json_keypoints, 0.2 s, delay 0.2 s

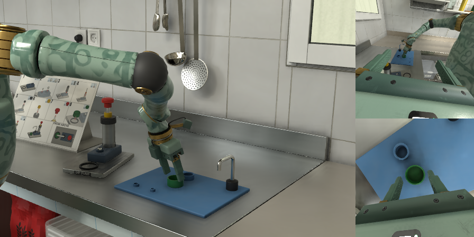R 465 -395 50, 31 -11 -94, -34 -94 0, 62. L 399 148 351, -5 -100 -7, -99 6 -12, 110. Base. Camera -638 -1153 546, 80 54 -24, 56 -83 1
{"right": {"points": [427.5, -382.3, 162.9, 478.9, -356.8, 49.8, 450.8, -433.9, 49.4]}, "left": {"points": [404.9, 267.9, 359.3, 334.5, 152.1, 343.2, 463.3, 144.5, 358.7]}, "base": [0.0, 0.0, 0.000]}

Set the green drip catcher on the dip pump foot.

{"right": {"points": [432.7, -384.1, 145.2, 485.0, -359.1, 32.4, 457.0, -436.2, 32.1]}, "left": {"points": [405.2, 268.0, 359.2, 334.7, 152.2, 343.1, 463.5, 144.6, 358.6]}, "base": [-0.1, 0.1, 0.000]}
